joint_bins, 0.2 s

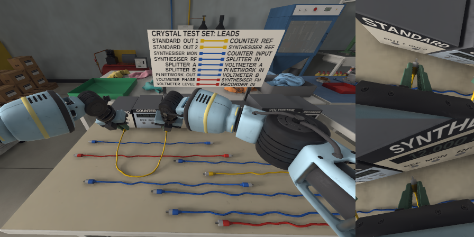R joints 121 1 -94 60 -107 65 -113, 681 51 45, 42 15 -89, -1 -98 -18, 13. L joints 124 43 -98 82 83 -58 43, 686 257 46, 42 -16 -89, -2 -99 17, 13. Torso joints 330. Base. Head 0 37. Camera 226 0 445, 80 0 -60, 0 -100 0

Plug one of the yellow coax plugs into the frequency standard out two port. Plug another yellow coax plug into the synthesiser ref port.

128 128 128 127 128 128 127 0 128 128 128 127 128 128 127 0 128 128 128 128 128 128
